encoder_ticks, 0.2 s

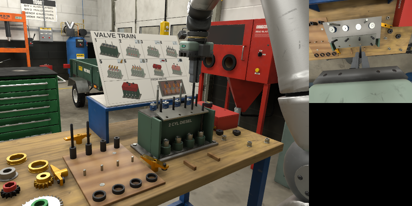R joints -1 18 -28 92 9 72 -28, 506 -174 250, -1 0 -100, 0 -100 0, 7. Torso joints 459. Base. Camera -55 367 366, 80 -54 -26, -55 -83 4
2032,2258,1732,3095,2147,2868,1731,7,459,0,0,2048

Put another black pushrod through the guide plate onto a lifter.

2033,2263,1734,3097,2146,2866,1728,0,459,0,0,2048
